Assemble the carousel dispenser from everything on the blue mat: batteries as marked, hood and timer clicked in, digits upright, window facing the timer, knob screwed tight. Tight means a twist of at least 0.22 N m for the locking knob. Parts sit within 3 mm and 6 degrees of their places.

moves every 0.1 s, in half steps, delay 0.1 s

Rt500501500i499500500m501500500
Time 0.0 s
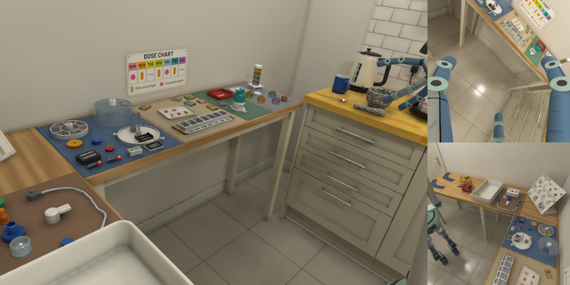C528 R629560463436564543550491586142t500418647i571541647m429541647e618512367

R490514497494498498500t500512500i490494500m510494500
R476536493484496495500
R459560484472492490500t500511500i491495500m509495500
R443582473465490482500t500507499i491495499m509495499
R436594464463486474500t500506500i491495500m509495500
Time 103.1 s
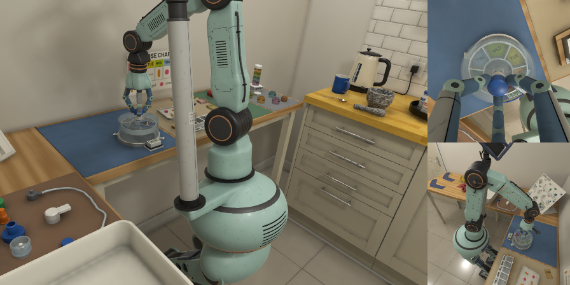C528 R441619526500600500598500480029t500477647i518511646m480510647e506511491

R500500500500394500500t500495500i504502500m496503500
R500500500500390500500t500494500i506503500m495504500
R500500500500390500500t500496500i506503500
R500500500500392500500i504502501
R500500500500392500500
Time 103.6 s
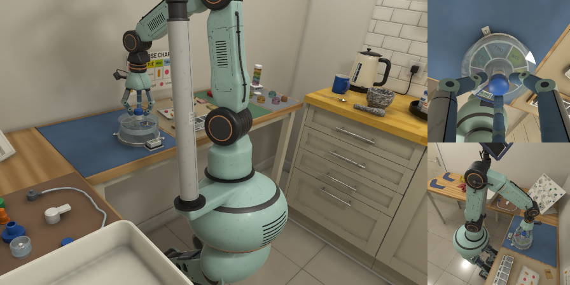C528 R441619526500600500570500571043t500470647i525515646m475514647e506511491

R500500500498388500500t500501500
R500500500498390500500
R500500500500392502500
R500500500500390502500
R502500500500390500500
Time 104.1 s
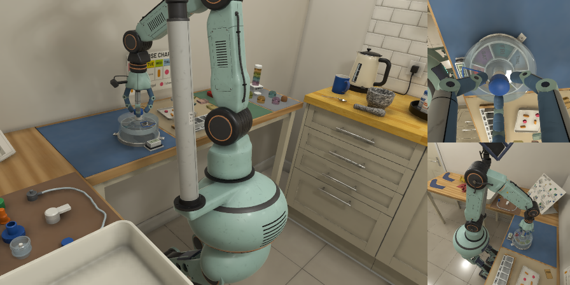C528 R441619526500600500475500597043t500471647i526515647m474515647e507511491

R500500500500390500500
R500500500500390500500
R500500500500388500500
R500500500500392500500
R500500500500390500500
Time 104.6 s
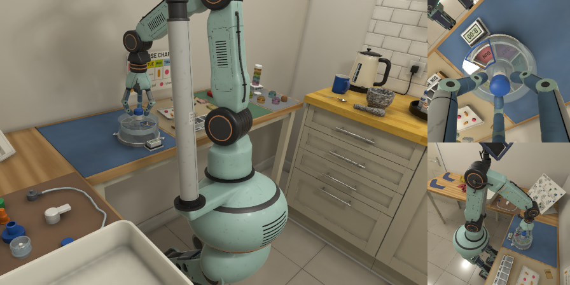C528 R441619526500600500401500517043t500471647i526515647m474515647e506511491

R500500500500392500500
R500500500500390502500
R500500500500398502500
R500500500500436500500
hold
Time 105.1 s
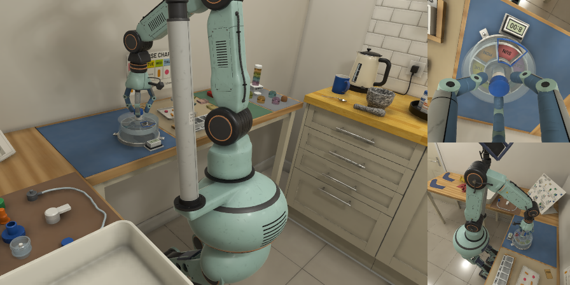C528 R441619526500600500423500436043t500471647i526515647m474515647e507511491

R500500500500496500500
R500500500
hold
Rt500506500i494497500m505497500
R500500500500504500500t500512500i489494500m511494500
R500500500500514500500t500512500i489493500
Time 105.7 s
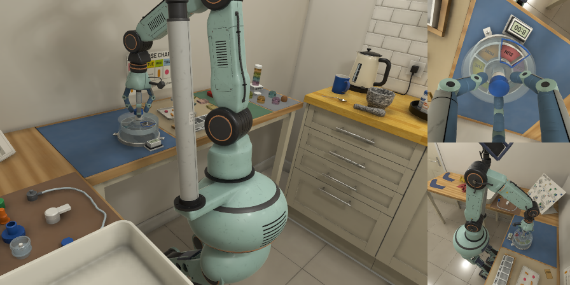C528 R441619526500600500426500433042t500472647i525515647m475515647e507511491

R500500500500550500500t500506500m508495500
R500500500500588498500t500509494i487493492m514491492
R500502500500606498500t500520487i473486481m526483481
R500502500500608500500t500528482i464481471m534478471
R502498500500606500500t500527484i465483473m532479474
